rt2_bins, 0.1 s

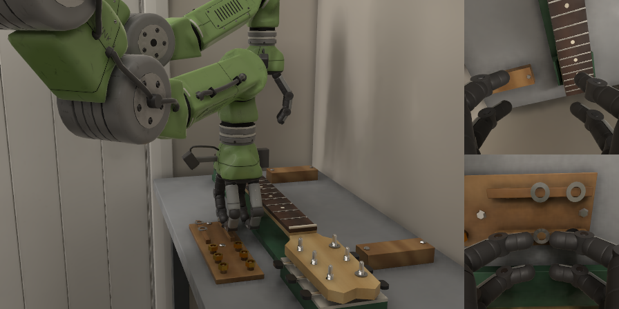R 366 148 874, 0 0 -100, -3 100 0, 14, tips 18 -15 131, 18 15 131, -18 15 131, -18 -15 131. L 482 413 1014, 0 0 -100, -97 26 0, 66, tips 19 41 146, 18 -41 146, -18 -41 146, -18 41 146. Base. Camera 159 -706 1222, 22 94 -24, 97 -23 0

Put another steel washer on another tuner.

0 128 128 128 128 128 128 228 128 128 128 128 128 128 128 128 128 128 128 128 128 128 128 128 128 128 121 128 128 128 128 128 128 128 128 128 128 128 128 128 128 128
